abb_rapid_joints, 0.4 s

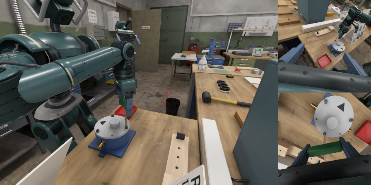R joints 86 51 -77 114 -89 100 -150, 413 -202 188, 0 0 -100, -55 84 0, 79. L joints 41 67 5 134 -69 77 7, 349 193 394, 45 -74 -50, -83 -56 8, 110. Torso joints 440. Base. Camera 534 -627 443, -14 90 -40, 99 16 0
T_ROB_R: MoveAbsJ [85.7,50.7,-77.0,114.1,-88.7,100.1,-150.1], vmax, fine, tool0;
T_ROB_R: g_MoveTo 79.4;
T_ROB_L: MoveAbsJ [40.6,66.9,5.5,133.8,-69.1,76.5,7.4], vmax, fine, tool0;
T_ROB_L: g_MoveTo 110.0;
Set_torso [439.9];
Set_base [0.0,0.0,0.0];

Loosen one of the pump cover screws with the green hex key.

T_ROB_R: MoveAbsJ [88.3,50.6,-78.4,114.0,-87.4,100.0,-109.4], vmax, fine, tool0;
T_ROB_R: g_MoveTo 69.8;
T_ROB_L: MoveAbsJ [41.4,67.0,5.0,133.7,-68.9,76.6,7.6], vmax, fine, tool0;
Set_torso [438.2];
Set_base [0.0,0.1,0.0];
